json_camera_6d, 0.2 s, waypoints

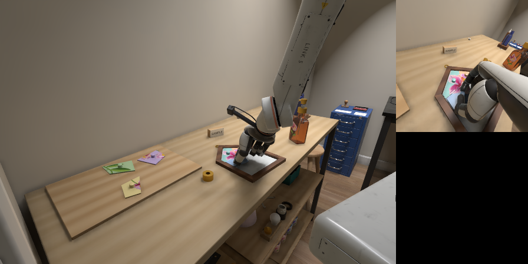R 147 105 765, -33 83 45, 34 -34 88, 2, tips 25 48 155, 26 80 157, 9 63 95, -14 59 85, -30 57 77. Base. Camera 387, -1 -93 -36
{"arm": {"position": [0.147, 0.105, 0.765], "rotation": [-0.878, -0.448, 0.168, 0.342, -0.340, 0.876], "gripper": 0.002, "thumb": [0.025, 0.048, 0.155], "index": [0.026, 0.080, 0.157], "middle": [0.009, 0.063, 0.095], "ring": [-0.014, 0.059, 0.085], "little": [-0.030, 0.057, 0.077]}, "base": [0.000, 0.000, 0.000]}

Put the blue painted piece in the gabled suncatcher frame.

{"arm": {"position": [0.146, 0.108, 0.766], "rotation": [-0.877, -0.449, 0.168, 0.343, -0.342, 0.875], "gripper": 0.000, "thumb": [0.025, 0.050, 0.154], "index": [0.027, 0.077, 0.155], "middle": [0.009, 0.063, 0.096], "ring": [-0.014, 0.059, 0.084], "little": [-0.030, 0.057, 0.077]}, "base": [0.000, 0.000, 0.000]}
